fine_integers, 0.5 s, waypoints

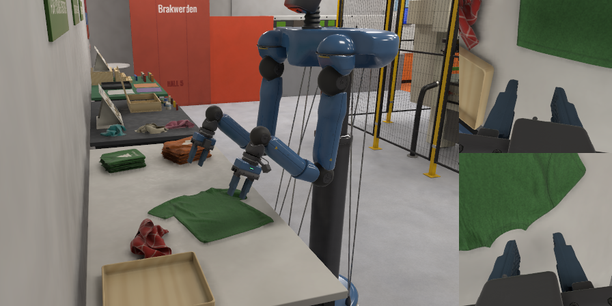R 468 -199 177, 42 0 -91, 91 1 42, 43. L 463 189 175, 42 1 -91, -91 -1 -42, 43. Base. Camera 1119 1464 800, -42 -85 -31, -90 44 0
46797,-19929,17682,19733,19968,4353,4319,46338,18947,17489,-19863,19656,-4294,4322,0,0,0

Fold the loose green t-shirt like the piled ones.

46800,-19859,17695,19725,19965,4352,4319,46345,19023,17466,-19868,19656,-4294,4322,544,-1448,583
